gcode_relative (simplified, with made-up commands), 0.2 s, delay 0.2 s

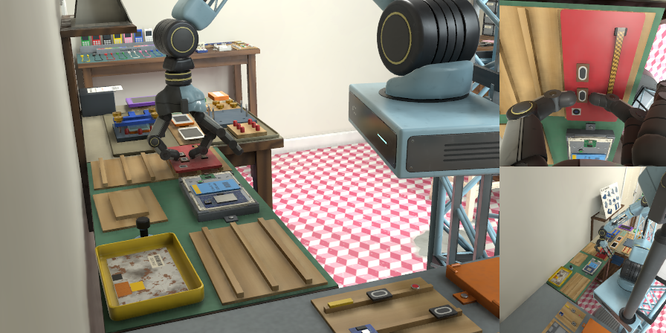R 533 -251 26, 0 0 -100, -97 -23 0, 20, tips 0 -23 158, 30 125 157, 0 21 160, -30 124 157. Base. Camera 428 1025 442, -4 -94 -33, -100 5 -4

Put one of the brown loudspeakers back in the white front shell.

G91 G1 X0.0 Y0.0 Z0.0 A0.0 B0.0 C0.0 S12.5
M100 (thumb) 0.0 3.7 0.0
M100 (middle) 0.0 -3.9 0.1
